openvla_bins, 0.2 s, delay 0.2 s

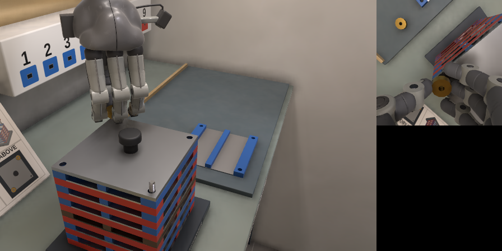R -127 -36 557, -4 86 51, 41 48 -77, 23, tips 0 -21 176, 30 15 176, 0 25 179, -30 13 176. Base. Camera 462, 4 -86 -51

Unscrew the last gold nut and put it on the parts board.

128 127 128 127 157 146 48 128 125 129 128 131 128 128 131 128 128 132 128 128 128 128
